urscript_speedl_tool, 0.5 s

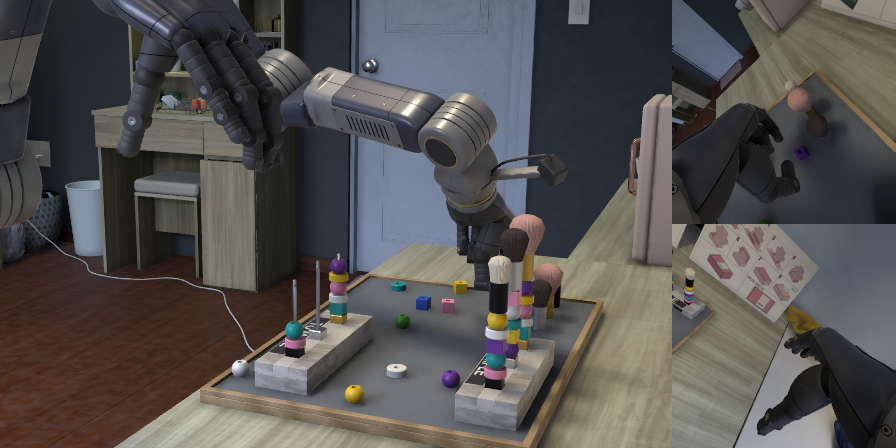R -102 100 703, 0 100 0, 92 0 -38, 96, tips 15 -12 123, 21 106 124, 4 106 125, -13 107 122, -28 104 102. L 197 339 1147, 0 100 0, -43 0 -90, 16, tips 17 -25 106, 17 -68 108, 7 -44 74, -10 -40 66, -21 -39 59. Base. Camera 1198, 0 22 98, 100 -1 0

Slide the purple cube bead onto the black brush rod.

speedl(in_tool([0.000, 0.000, 0.000, 0.00, 0.00, 0.00]), a=5) # right
rq_move(0) # right
set_thumb([0.000, 0.000, 0.000]) # right
set_index([0.000, 0.000, 0.000]) # right
set_middle([0.000, 0.000, 0.000]) # right
set_ring([0.000, 0.000, 0.000]) # right
set_little([0.000, 0.000, 0.000]) # right
speedl(in_tool([0.009, -0.010, 0.035, 0.00, 0.00, -0.08]), a=5) # left
rq_move(213) # left
set_thumb([0.000, 0.000, 0.000]) # left
set_index([0.000, 0.000, 0.000]) # left
set_middle([0.000, 0.000, 0.000]) # left
set_ring([0.000, 0.000, 0.000]) # left
set_little([0.000, 0.000, 0.000]) # left
set_base([0.000, 0.000, 0.000])
